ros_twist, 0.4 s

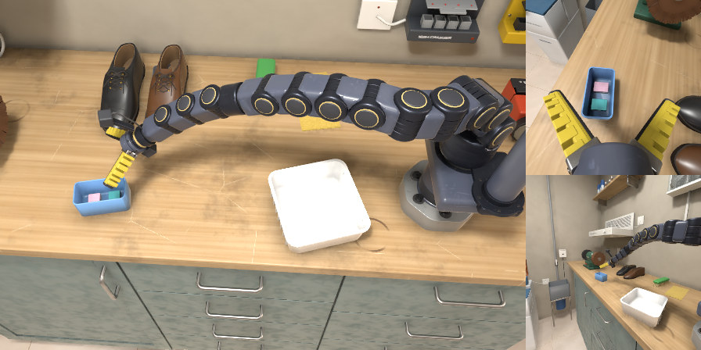R 705 24 127, 81 18 -56, 22 -97 1, 88. Camera 349 567 889, 4 -57 -82, -100 -7 0

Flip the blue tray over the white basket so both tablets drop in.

twist: {linear: {x: 0.012, y: 0.014, z: -0.015}, angular: {x: 0.00, y: 0.00, z: 0.00}}
gripper: {position: 0.088}
